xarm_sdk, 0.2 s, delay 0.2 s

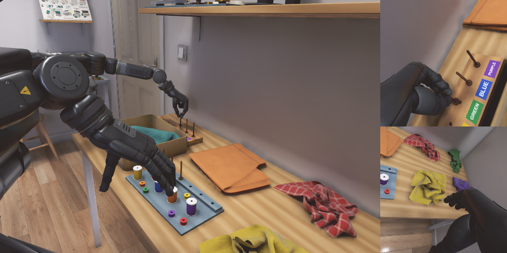R 421 -326 271, 0 0 -100, 100 0 0, 96, tips 15 -12 123, 21 106 124, 4 106 125, -13 107 122, -28 104 102. L 589 498 106, 0 0 -100, -99 11 0, 0, tips 15 -41 124, 24 -54 126, 6 -49 125, -10 -41 65, -22 -39 58. Base. Camera 456 -741 559, 14 91 -38, 99 -14 3
right.set_servo_cartesian([421.2, -326.1, 270.6, -179.9, 0.0, 90.0])
right.set_gripper_position(850)
right.move_thumb(14.9, -12.0, 123.1)
right.move_index(21.1, 105.6, 124.2)
right.move_middle(3.9, 106.3, 125.3)
right.move_ring(-12.5, 106.7, 121.6)
right.move_little(-28.2, 104.4, 102.2)
left.set_servo_cartesian([588.9, 498.1, 105.9, -180.0, -0.1, -96.1])
left.set_gripper_position(0)
left.move_thumb(15.2, -41.3, 124.1)
left.move_index(23.8, -53.9, 125.5)
left.move_middle(6.3, -48.5, 124.8)
left.move_ring(-9.6, -40.6, 64.7)
left.move_little(-21.6, -39.1, 58.0)
base.move(0.0, 0.0, 0.0)

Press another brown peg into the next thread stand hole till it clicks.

left.set_servo_cartesian([588.4, 494.0, 97.2, -180.0, -0.1, -96.6])
left.set_gripper_position(2)
left.move_thumb(15.1, -42.6, 123.7)
left.move_index(23.3, -52.7, 124.7)
left.move_middle(6.2, -48.0, 124.6)
left.move_ring(-9.7, -40.7, 65.3)
left.move_little(-21.4, -39.1, 57.8)
